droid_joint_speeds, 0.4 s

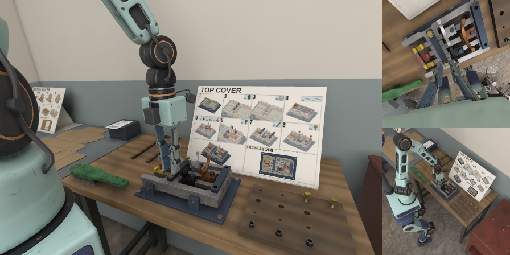R joints -50 19 -44 137 26 32 161, 344 50 92, 0 0 -100, 7 -100 0, 22. Torso joints 382. Base. Camera 53 -311 360, 68 64 -34, 67 -74 -6

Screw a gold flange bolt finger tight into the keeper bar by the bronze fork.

[0.41, -0.13, -0.01, -0.27, -0.33, 0.31, -0.93, 0.84, 0.000, 0.000, 0.000, 0.000]
